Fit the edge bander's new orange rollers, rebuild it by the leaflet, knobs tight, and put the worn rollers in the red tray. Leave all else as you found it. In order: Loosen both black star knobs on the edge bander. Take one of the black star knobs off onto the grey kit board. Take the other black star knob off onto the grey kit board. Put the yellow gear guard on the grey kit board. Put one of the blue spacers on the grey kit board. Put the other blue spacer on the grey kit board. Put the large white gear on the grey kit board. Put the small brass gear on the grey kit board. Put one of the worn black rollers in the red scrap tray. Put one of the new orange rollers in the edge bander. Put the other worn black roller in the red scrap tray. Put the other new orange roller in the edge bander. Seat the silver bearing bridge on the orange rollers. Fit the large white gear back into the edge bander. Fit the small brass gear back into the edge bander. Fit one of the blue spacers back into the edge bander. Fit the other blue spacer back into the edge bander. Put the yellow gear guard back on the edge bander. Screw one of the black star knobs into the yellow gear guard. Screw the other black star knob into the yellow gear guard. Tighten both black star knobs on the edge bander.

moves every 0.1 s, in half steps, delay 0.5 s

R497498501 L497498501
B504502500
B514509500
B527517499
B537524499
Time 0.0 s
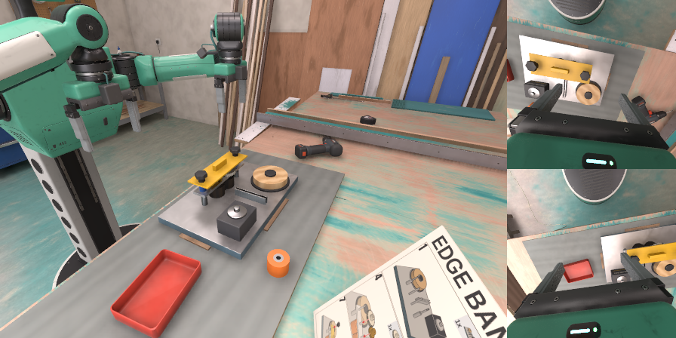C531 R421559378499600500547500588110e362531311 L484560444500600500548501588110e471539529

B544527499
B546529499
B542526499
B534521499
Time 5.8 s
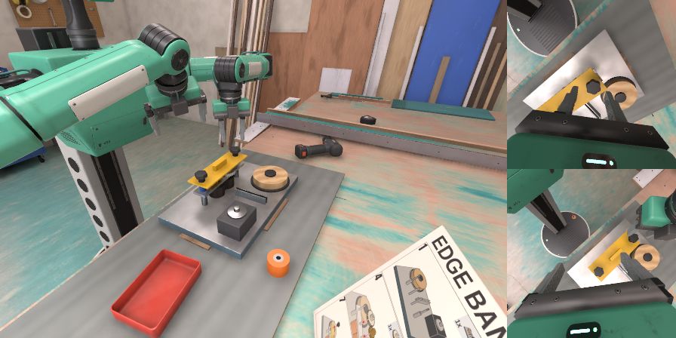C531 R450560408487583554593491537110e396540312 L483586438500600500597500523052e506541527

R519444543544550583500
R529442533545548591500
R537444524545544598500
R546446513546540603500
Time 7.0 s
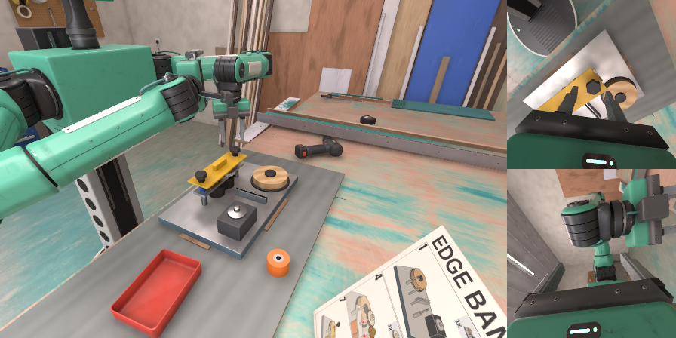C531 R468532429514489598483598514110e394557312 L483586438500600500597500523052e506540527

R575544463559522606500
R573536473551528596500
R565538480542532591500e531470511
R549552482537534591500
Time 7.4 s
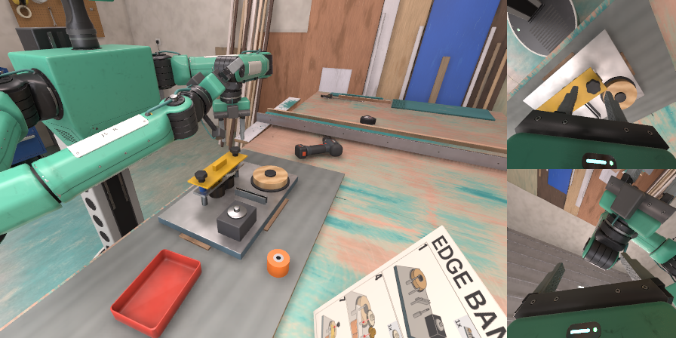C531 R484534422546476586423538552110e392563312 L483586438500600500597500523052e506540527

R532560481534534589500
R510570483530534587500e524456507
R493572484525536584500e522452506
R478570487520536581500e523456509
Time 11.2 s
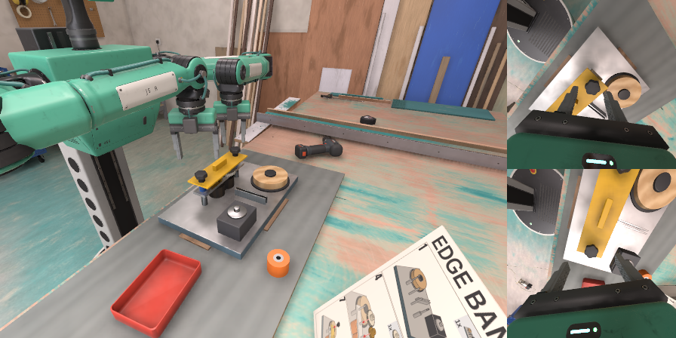C531 R461584399500600499600500496070e409533322 L484589438500600500600500498052e506543527

R498518499 L497504501
R497510501 L497502501500500500460
R497504501 L497500501500500500460
R497502501 L500498500500500500460
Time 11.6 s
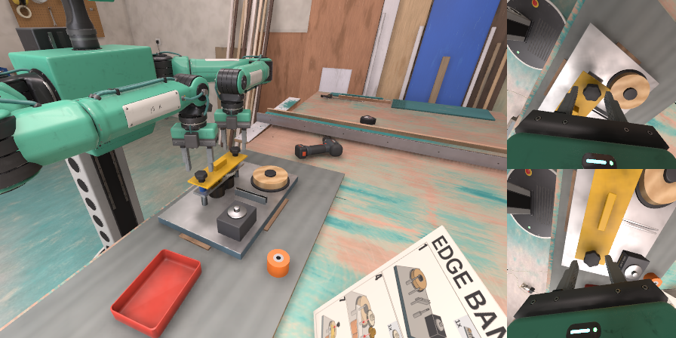C531 R461594399500600500600500496052e410538321 L484595438500600500600500495052e506546527

L495498501500500500490
R497498501500500500460 L495498501500500500490
R498498499500502500460 L495498501502500501490
R497498501500500500461
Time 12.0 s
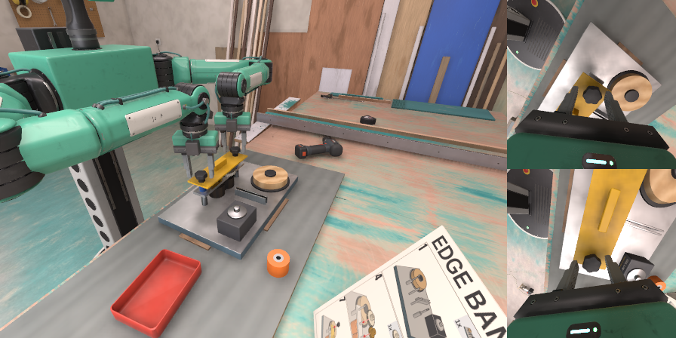C531 R461597399500600500600500496052e410540321 L484596438500600500600500495038e506547527

hold
hold
hold
hold
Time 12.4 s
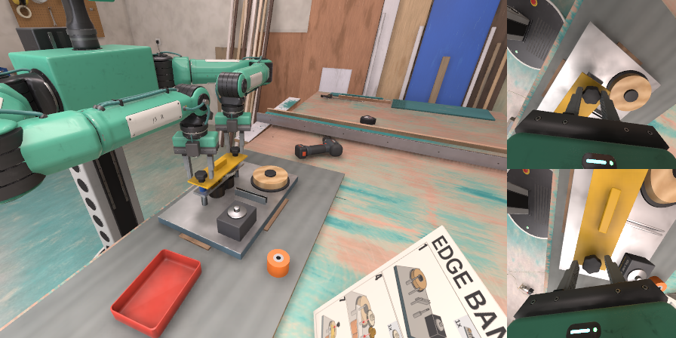C531 R461597399500600500600500496034e410540321 L484596438500600500600500495034e506547527

hold
R496498500500452500500 L496498500500452500500
R496498500500404500500e500502500 L496498500500404500500e502498501
R496498500499380502500 L496498500500380500500
R496498500499378502500 L495498501500378500500
R497498501499378502500e502500501 L495498501500378500500
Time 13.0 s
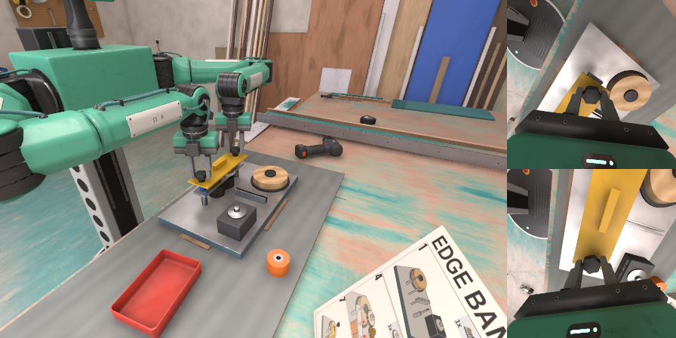C531 R461597399500600500600500495034e410540321 L484596438500600500600500495034e506547527

R497498501499378502500 L495498501500378500500e501496498
R497498501497378501500 L495498501498378499500
R497498501497378501500e503504502 L496498500498378499500
R497498501497378501500 L495498501497378501500
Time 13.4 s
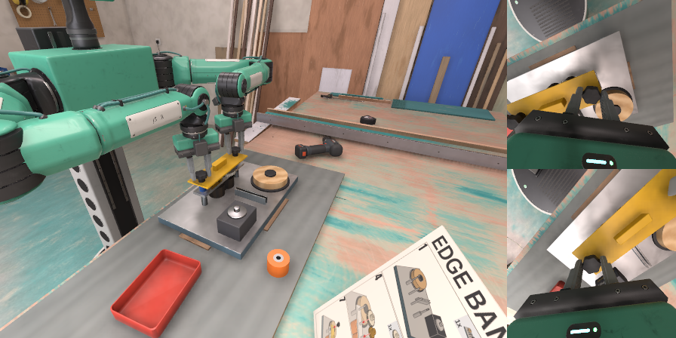C531 R461597399500600500575500566034e409541321 L484596438500600500575499566034e506547527

R497498501497378501500 L495498501497378501500
R497498501497380501500e503498502 L495498501497380501500e500508500
R497498501497378501500 L495498501497378501500
R497498501497378501500 L495498501498378499500
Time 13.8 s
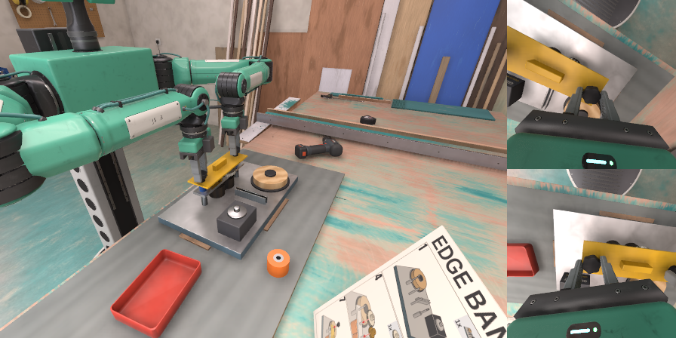C531 R461597399500600500497500600034e409541321 L484596437501600501497499600034e506546527

R497498501498378499500e504500505 L495498501498378499500
R497498501498378499500 L495498501498378499500
R497498501498380499500 L495498501499380497500
R497498501500380500500 L495498501501380498500
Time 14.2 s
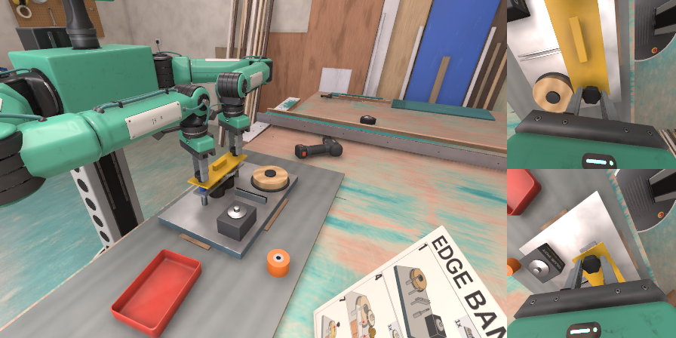C531 R461597399500600500421500561034e409541321 L484596437500600501421499561034e506546527

R497498501500378500500e500500500 L495498501501378498500e502496501
R497498501500378500500 L495498501501378498500
R496498502499378502500 L495498501501378498500
R496498500499378502500e500500500 L495498501500378500500
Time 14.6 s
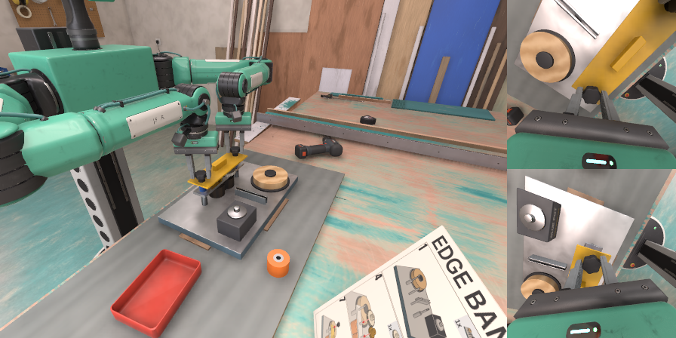C531 R461597399500600500402500479034e410542321 L484596437500600500402500479034e506547527

R496498500499378502500 L495498501500380500500e500498493
R496498500499378502500 L495498501500378500500
R496498500497386501500 L495498501500384500500
R496498500497416501500 L495498501500416500500
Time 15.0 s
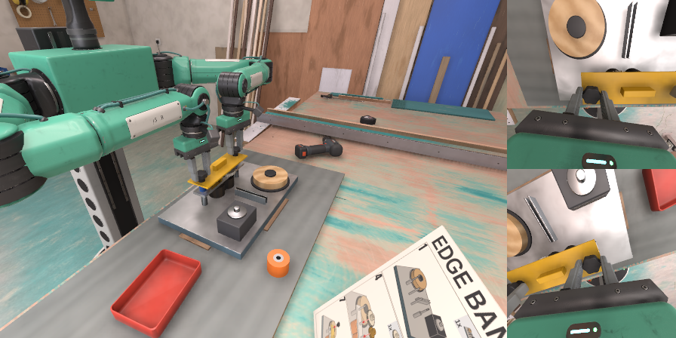C531 R461597399500600500454500411034e409542321 L484596437500600500454500411034e506547527

R496498500497452501514 L495498501500452500514
R496498500497478501511 L495498501500480500511
L497498501500494500500
L498498499
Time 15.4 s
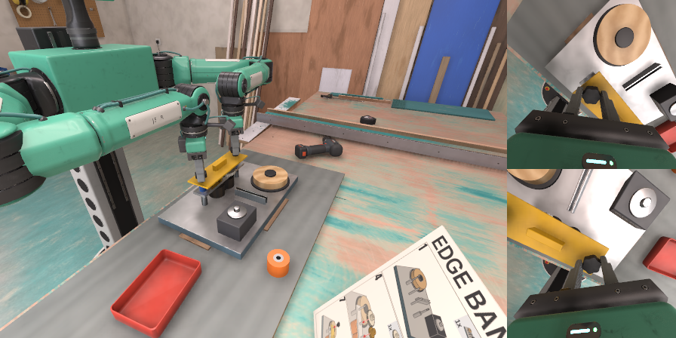C531 R461597399500600500538500408034e409542321 L484596438500600500538500408034e506547527

hold
hold
hold
R497498501501550498500 L497498501500548500500
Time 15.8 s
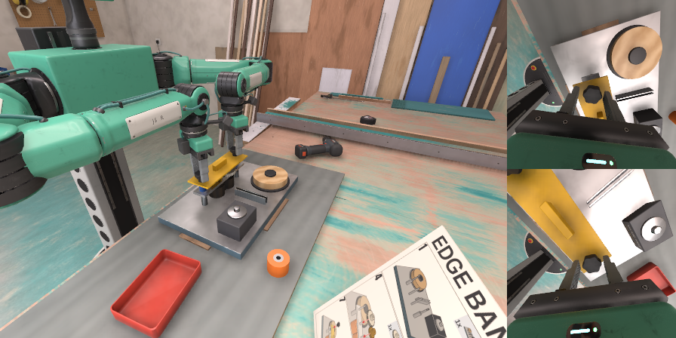C531 R460597399500600500558500419045e409542321 L484596438500600500557500418045e506547527

R497498501501598498500 L497498501500598500500e501496503
R497498501501620498500e500500500 L497498501500620500500
R497498501500620500500 L500498500500620500500
R497498501500622500500e502498501 L500498500500620500500
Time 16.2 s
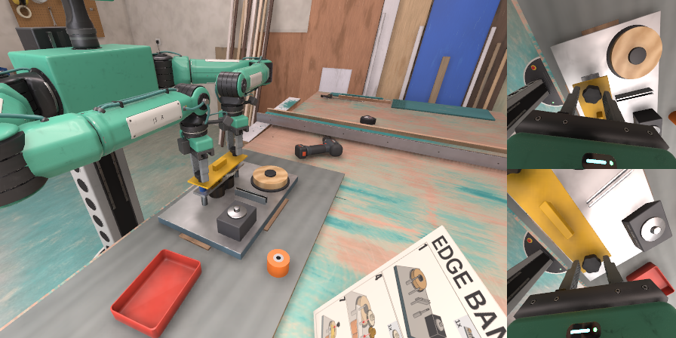C531 R461597399500600499558500419045e410542321 L484596438500600500557500418045e506547527

R500500500501622498500 L497498501500622500500
R500498500501622498500e500496500 L497498501500622500500e501500498
R497500501500620500500 L497498501500622500500
R497498501500622500500 L498498499500622500500
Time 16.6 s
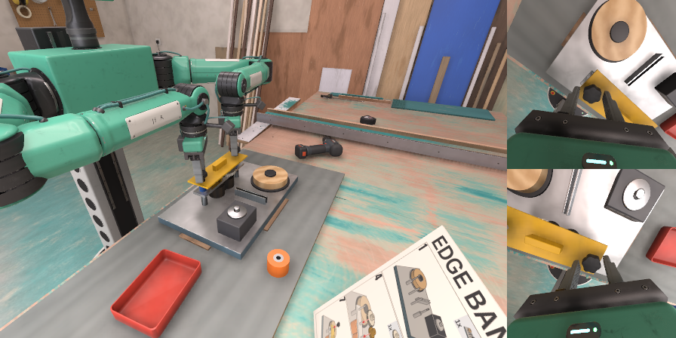C531 R461597399500600500484500401045e410542321 L484596438500600500484500401045e506546527

R497496501501622498500 L497496501500622500500
R497498501501620498500e500500500 L497500501500620500500
R498498499500620500500 L497498501500620500500
R498498499500622500500e500494500 L498498499500622500500
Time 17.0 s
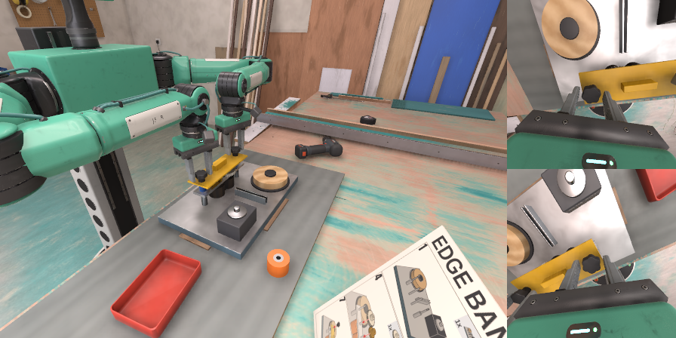C531 R461597399500600500414500449045e410541321 L484596438500600500414500449045e506546527

R497500501500622500500 L498500499500622500500e500502496
R497498501500622500500 L498498499500622500500
R497498501501622498500 L497496501500622500500
R497500501501622498500 L496500502500622500500
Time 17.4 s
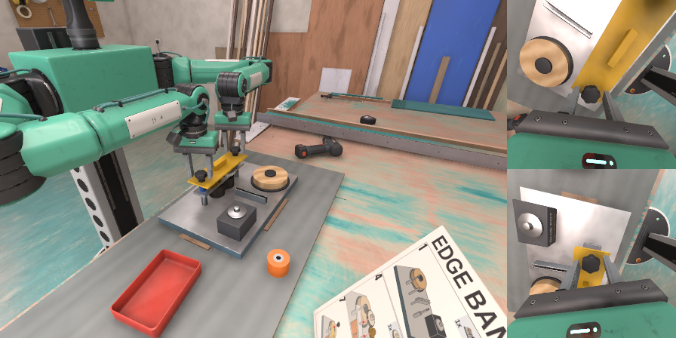C531 R461597399500600500406500533045e410541321 L484596438500600500406500534045e506546527

R498498499500620500500 L499498502500620500500
R498498499500620500500e502498501 L500498500500620500500e500496496
R497498501501622498500 L498498499500622500500
R497498501501622498500 L497498501500622500500
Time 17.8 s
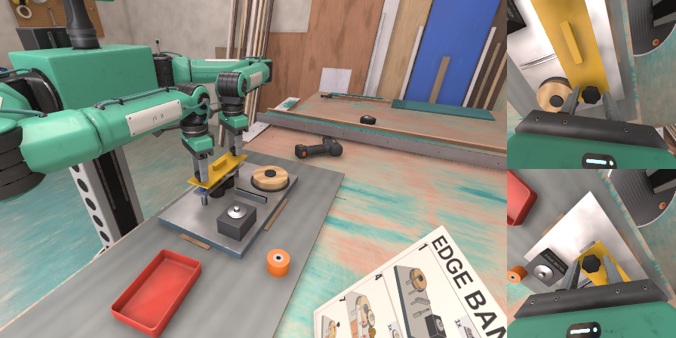C531 R461597399500600500466500594045e409540321 L484596438500600500467500594045e506547527

R497500501501620498500e500500500 L497498501500620500500
R500500500500620500500 L497498501501620498500
R497498501500616500500 L497500501501616498500
R497498501500586500500 L497500501500584500500
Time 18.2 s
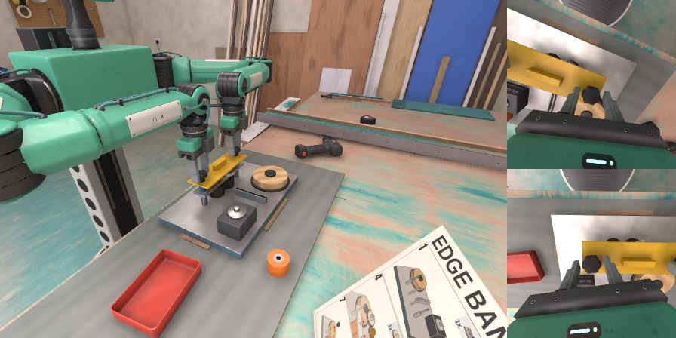C531 R461597399500600500560500580045e409540321 L484596438500600500560500580045e506546527

R497498501501548498460e498494499 L498498499500548500460
R498498499501520498460 L498498499500520500460
R498498499498506499461 L496498500500506500464
hold
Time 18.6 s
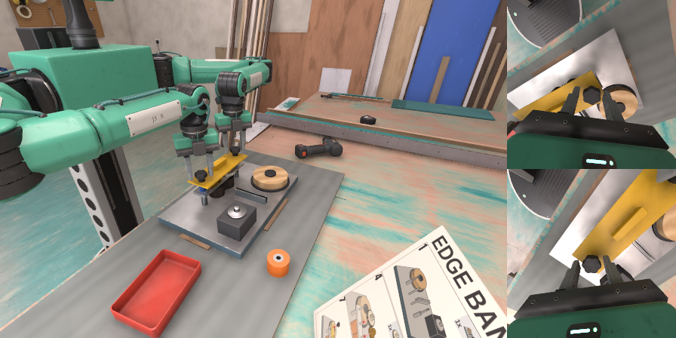C531 R461597399500600500598500517045e410540321 L484596438500600500599500517045e506547527

hold
hold
R496498500500450500500 L496498500500452500500e500496496
R496498500500402500500 L496498500500402500500
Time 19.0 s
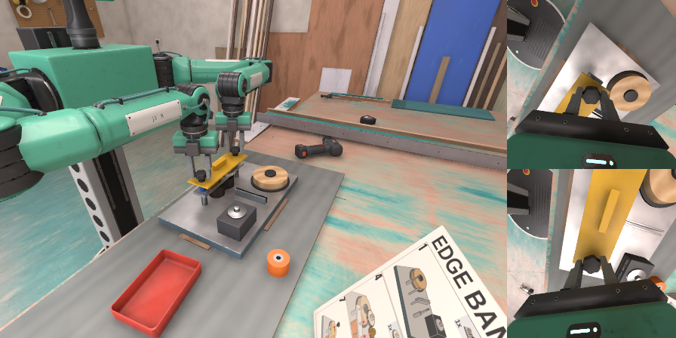C531 R461597399500600500600500495034e410539321 L484596438500600500600500495034e506547527

R496498500499380502500 L496498500500380500500
R497498501499380502500 L496498500500380500500
R497498501499378502500e502500501 L496498500500378500500e501498498
R497498501499378502500 L496498500500378500500
R497498501499378502500 L497498501500378500500
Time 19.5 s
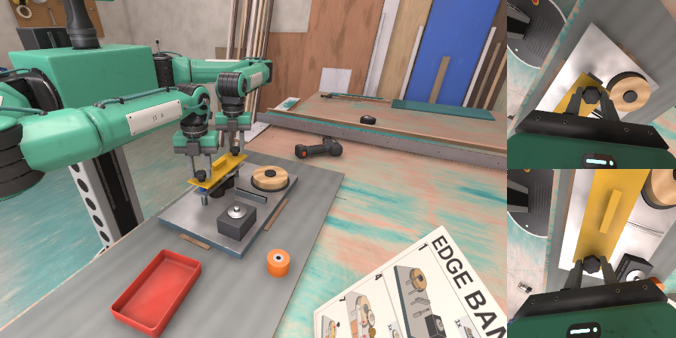C531 R461597399500600499598500518034e410540321 L484596438500600500598500518034e506546527

R497498501499378502500 L497498501498378499500
R497498501497380501500e503500502 L497498501498380499500e501498503
R497498501497378501500 L497498501498378499500
R497498501497378501500 L496498502498378499500
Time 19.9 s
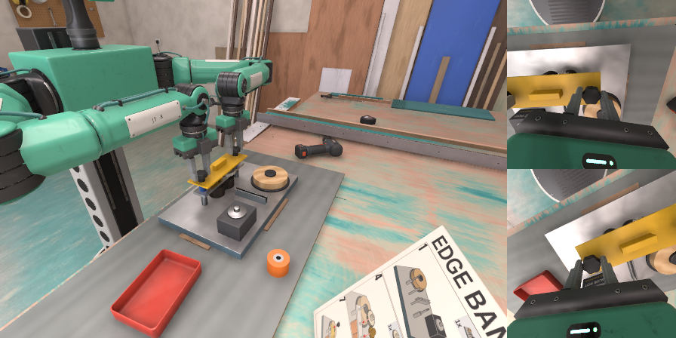C531 R461597399501600500549500587034e409540321 L484596438500600500550500587034e506546527

R497498501497378501500e506498506 L496498502498380499500
R497498501497378501500 L496498502498378499500
R497498501498380499500 L496498502498378499500
R497498501498378499500 L496498502498378499500e499498497
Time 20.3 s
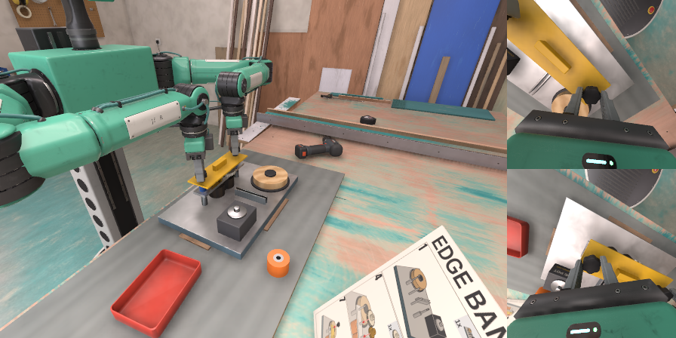C531 R461597399500600501465499594034e409541321 L484596437500600500465500594034e506546527

R497498501498378499500e500496500 L496498502501378498500
R496498502498378499500 L496498502501378498500
R496498502498378499500 L495498504501378498500
R496498502500378500500 L495498504501380498500e500498496
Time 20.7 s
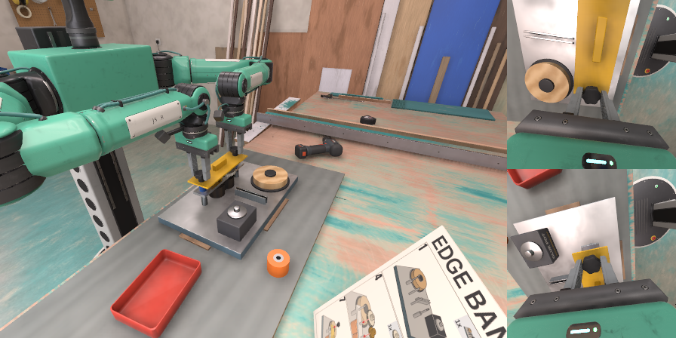C531 R461597399500600500405500533034e409541321 L484596437500600500405500532034e506547527

R496498502499378502500e502500501 L494498503500378500500
R495498501499378502500 L494498503500378500500
R495498501499378502500 L494498503500380500500
R495498501499380502500 L495498501500380500500
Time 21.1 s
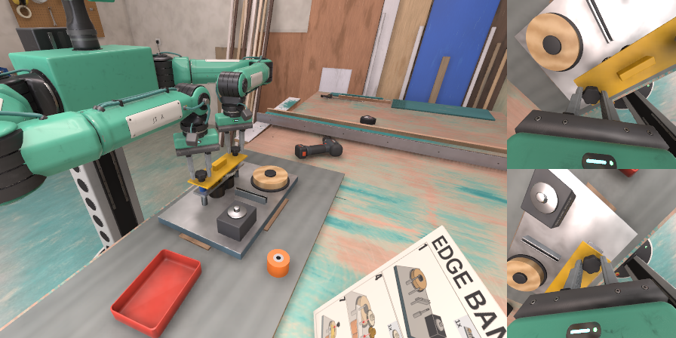C531 R461597399500600499414500448034e410541321 L484596437500600500415500448034e506547527

R496498500499386502500e504500505 L495498501500384500500
R496498500497414501500 L495498501500416500500
R496498500497450501515 L495498501500452500514
R496498500497480501511 L495498501500478500511
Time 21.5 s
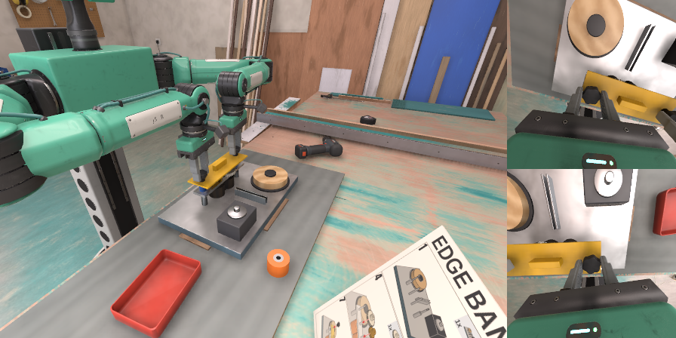C531 R461597399501600500486500401034e409542321 L485596437500600500486500401034e506546527

hold
R500498500500500500500
hold
hold
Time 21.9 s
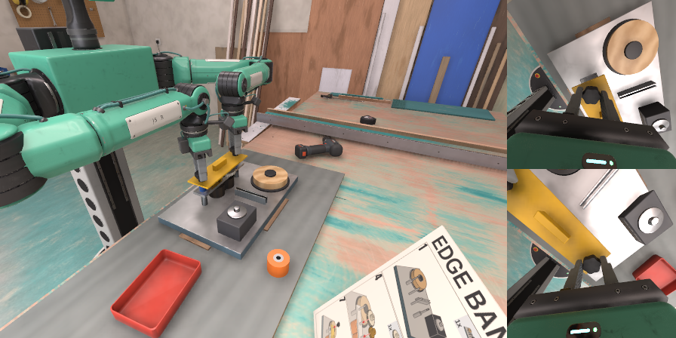C531 R461597399500600500553500415038e409542321 L484596438500600500553500415038e506546527

hold
R497498501500548500500 L497498501500550500500
R497498501500598500500 L497498501500598500500e500500500
R497500501499620497500 L498498499500620500500
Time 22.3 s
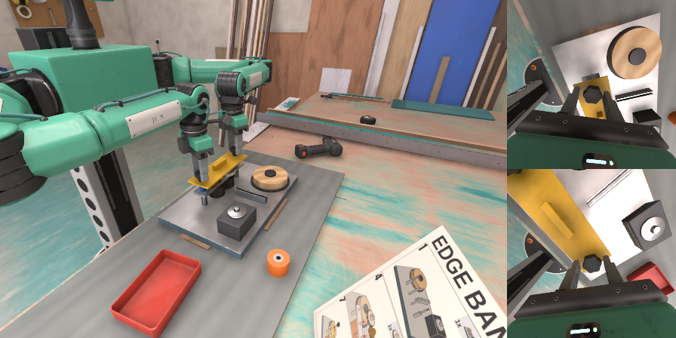C531 R461597399500600500558500418045e410542321 L484596438500600500558500418045e506547527

R497500501499620497500e500496500 L498498499500620500500
R497498501501620498500 L497498501500622500500
R498498499500622500500 L497498501500622500500e501496503
R498498499500622500500 L497498501500622500500
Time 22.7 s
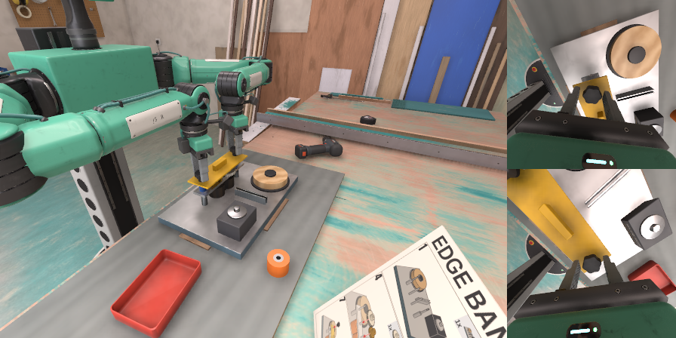C531 R461597399500600500538500407045e410542321 L484596438500600500537500407045e506547527

R498498499501622498500e498494499 L497498501500620500500
R497498501501622498500 L497498501500620500500
R497498501500620500500 L497498501500622500500
R497500501500620500500 L498498499501622498500
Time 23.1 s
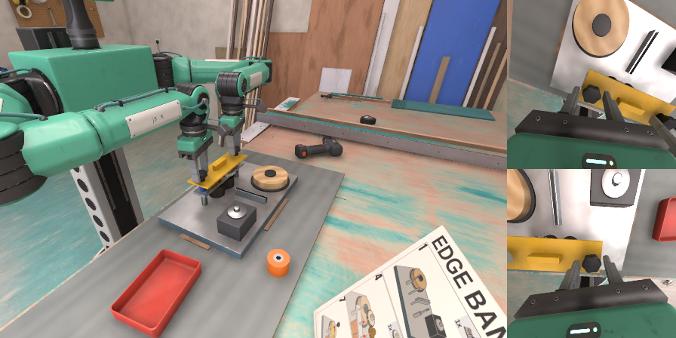C531 R461597399500600500453500412045e410542321 L484596438500600500453500412045e506546527

R499498502501622498500 L500498500500622500500e500498500
R497498501501622498500 L497498501500622500500
R497498501500622500500 L497498501500622500500
R497500501500622500500e500498500 L497500501500622500500
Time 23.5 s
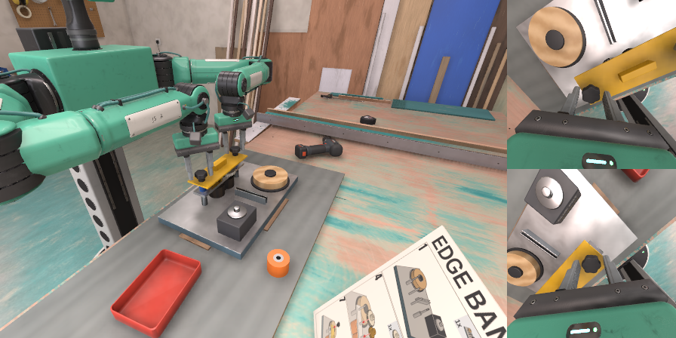C531 R461597399500600500402500480045e410541321 L484596438500600500402500480045e506547527

R500498500501620498500 L500498500500620500500e500498500
R498498499501620498500 L499498502501620498500
R497496501500622500500 L497496501501622498500
R496502500500622500500 L496502500502622501500
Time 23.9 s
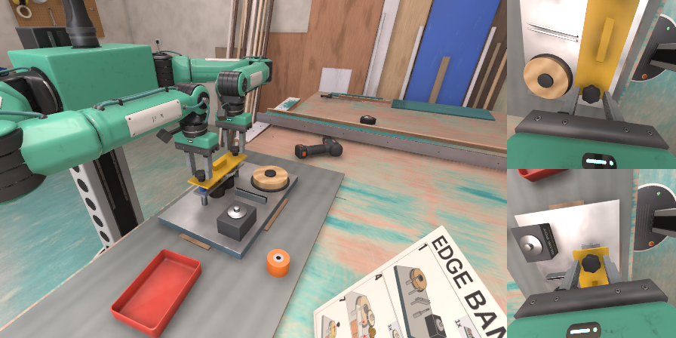C531 R461597399500600500422500563045e410541321 L484596438500600500422500563045e506546527

R500498500501620498500 L498498499502620501500
R497498501501620498500 L498498499500620500500
R497498501501622498500e498496499 L497498501500622500500
R497498501500622500500 L497498501500622500500e500496496
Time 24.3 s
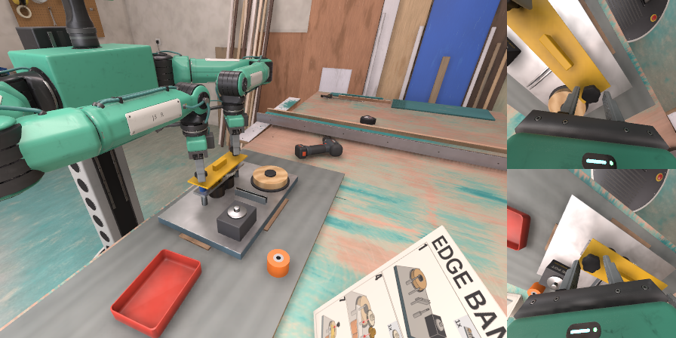C531 R461597399500600500498500600045e410539321 L484596438501600500498500600045e506546527

R497498501500616500500 L497498501500616500500
R497496501501584498500 L498496499500584500500
R497500501501548498460 L497500501500548500460
R498500499500520500460 L497498501501520498460
